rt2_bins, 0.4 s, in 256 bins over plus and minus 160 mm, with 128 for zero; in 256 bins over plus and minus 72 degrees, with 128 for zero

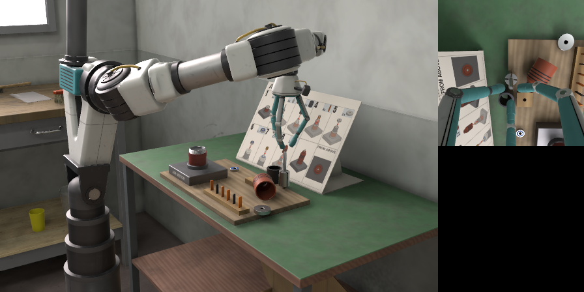R 525 -246 977, 0 0 -100, -87 50 0, 25, tips 0 -19 200, 16 9 200, -16 9 200. Camera -433 -1378 1424, 52 80 -30, 84 -54 0

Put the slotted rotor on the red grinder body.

0 127 127 102 128 128 128 218 128 128 128 128 128 128 128 128 128
